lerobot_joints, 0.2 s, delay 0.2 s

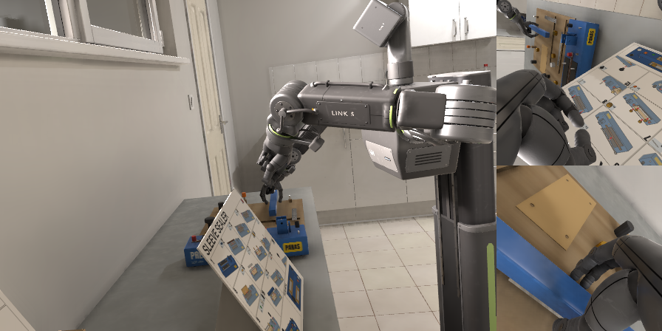R joints 30 101 -74 94 97 -9 3, 366 -585 43, 0 0 -100, 99 -17 0, 41, tips 13 12 105, 20 66 105, 5 66 105, -8 34 55, -18 33 50. L joints 121 76 -108 112 121 -65 -92, 474 268 309, 57 -2 -82, 33 92 21, 0, tips 15 -31 90, 16 -48 92, 5 -37 63, -9 -34 56, -18 -33 50. Torso joints 730. Base. Camera 572 1226 535, -7 -98 -18, -99 9 -13
{"right_j1.pos": 29.6, "right_j2.pos": 100.8, "right_j3.pos": -74.2, "right_j4.pos": 93.8, "right_j5.pos": 96.5, "right_j6.pos": -8.7, "right_j7.pos": 3.4, "right_grip.pos": 50, "right_thumb_x.pos": 12.8, "right_thumb_y.pos": 12.4, "right_thumb_z.pos": 104.6, "right_index_x.pos": 20.0, "right_index_y.pos": 65.6, "right_index_z.pos": 105.5, "right_middle_x.pos": 5.0, "right_middle_y.pos": 65.7, "right_middle_z.pos": 105.4, "right_ring_x.pos": -8.1, "right_ring_y.pos": 33.6, "right_ring_z.pos": 55.3, "right_little_x.pos": -17.9, "right_little_y.pos": 33.0, "right_little_z.pos": 50.0, "left_j1.pos": 120.9, "left_j2.pos": 75.8, "left_j3.pos": -108.4, "left_j4.pos": 111.8, "left_j5.pos": 121.5, "left_j6.pos": -64.7, "left_j7.pos": -92.1, "left_grip.pos": 0, "left_thumb_x.pos": 14.5, "left_thumb_y.pos": -31.1, "left_thumb_z.pos": 90.5, "left_index_x.pos": 15.7, "left_index_y.pos": -48.1, "left_index_z.pos": 91.8, "left_middle_x.pos": 5.5, "left_middle_y.pos": -37.0, "left_middle_z.pos": 62.7, "left_ring_x.pos": -8.6, "left_ring_y.pos": -34.2, "left_ring_z.pos": 55.5, "left_little_x.pos": -18.0, "left_little_y.pos": -33.2, "left_little_z.pos": 49.6, "t1.pos": 730.1, "forward.pos": 0.0, "left.pos": 0.0, "turn_left.pos": 0.0}

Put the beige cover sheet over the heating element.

{"right_j1.pos": 32.7, "right_j2.pos": 103.3, "right_j3.pos": -74.7, "right_j4.pos": 95.9, "right_j5.pos": 97.4, "right_j6.pos": -11.2, "right_j7.pos": 2.7, "right_grip.pos": 51, "right_thumb_x.pos": 12.1, "right_thumb_y.pos": 11.9, "right_thumb_z.pos": 104.6, "right_index_x.pos": 20.0, "right_index_y.pos": 65.6, "right_index_z.pos": 105.4, "right_middle_x.pos": 4.9, "right_middle_y.pos": 65.8, "right_middle_z.pos": 105.4, "right_ring_x.pos": -8.1, "right_ring_y.pos": 33.6, "right_ring_z.pos": 55.4, "right_little_x.pos": -17.8, "right_little_y.pos": 33.0, "right_little_z.pos": 50.1, "left_j1.pos": 120.9, "left_j2.pos": 75.8, "left_j3.pos": -108.5, "left_j4.pos": 111.9, "left_j5.pos": 121.4, "left_j6.pos": -64.7, "left_j7.pos": -92.1, "left_grip.pos": 1, "left_thumb_x.pos": 14.5, "left_thumb_y.pos": -31.2, "left_thumb_z.pos": 90.4, "left_index_x.pos": 14.8, "left_index_y.pos": -48.1, "left_index_z.pos": 91.8, "left_middle_x.pos": 5.5, "left_middle_y.pos": -37.1, "left_middle_z.pos": 62.7, "left_ring_x.pos": -8.4, "left_ring_y.pos": -33.6, "left_ring_z.pos": 55.2, "left_little_x.pos": -18.2, "left_little_y.pos": -33.1, "left_little_z.pos": 50.3, "t1.pos": 730.6, "forward.pos": 0.0, "left.pos": 0.0, "turn_left.pos": 0.0}
